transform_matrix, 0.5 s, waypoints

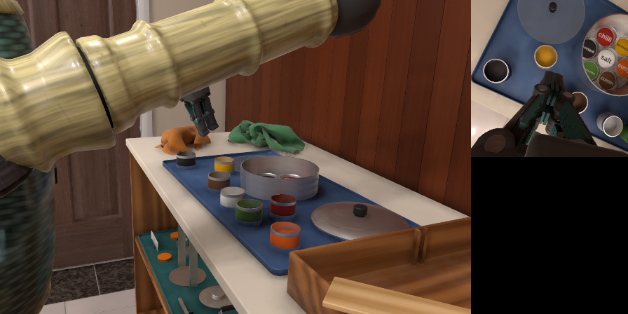R 616 223 145, 42 2 -91, 4 -100 0, 0. Camera 67 -747 386, 53 80 -28, 84 -54 3
matrix: 0.906 0.042 0.421 0.616 0.038 -0.999 0.016 0.223 0.421 0.001 -0.907 0.145; gripper: 0.000

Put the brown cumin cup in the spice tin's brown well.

matrix: 0.886 -0.233 0.401 0.613 -0.211 -0.972 -0.099 0.153 0.413 0.003 -0.911 0.115
